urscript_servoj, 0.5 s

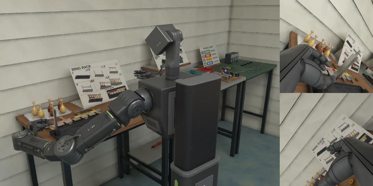R joints 18 20 2 129 -130 54 -97, 525 -139 1122, 35 94 6, 94 -35 -1, 81, tips 13 -10 103, 18 89 104, 3 90 105, -11 90 102, -24 88 86. L joints 14 56 1 63 141 -69 -9, 517 436 955, 12 -99 -12, -99 -11 -8, 22, tips 13 -25 105, 18 -59 106, 2 -60 105, -8 -34 55, -18 -33 50. Torso joints 682. Base. Camera -794 768 1534, 78 -54 -32, -58 -82 -2
servoj([0.3188, 0.3441, 0.0405, 2.2541, -2.2751, 0.9356, -1.7007]) # right
rq_move(0) # right
set_thumb([0.013, -0.010, 0.103]) # right
set_index([0.018, 0.089, 0.104]) # right
set_middle([0.003, 0.090, 0.105]) # right
set_ring([-0.011, 0.090, 0.102]) # right
set_little([-0.024, 0.088, 0.086]) # right
servoj([0.2395, 0.9768, 0.0121, 1.0955, 2.4696, -1.1977, -0.1542]) # left
rq_move(187) # left
set_thumb([0.013, -0.025, 0.105]) # left
set_index([0.018, -0.059, 0.106]) # left
set_middle([0.002, -0.060, 0.105]) # left
set_ring([-0.008, -0.034, 0.055]) # left
set_little([-0.018, -0.033, 0.050]) # left
set_torso([0.682])
set_base([0.000, 0.000, 0.0000])

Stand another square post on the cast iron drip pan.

servoj([0.2676, 0.9836, 0.0095, 1.0460, 2.4668, -1.2374, -0.1588]) # left
rq_move(127) # left
set_thumb([0.013, -0.013, 0.105]) # left
set_index([0.019, -0.066, 0.105]) # left
set_middle([0.005, -0.065, 0.105]) # left
set_ring([-0.008, -0.034, 0.056]) # left
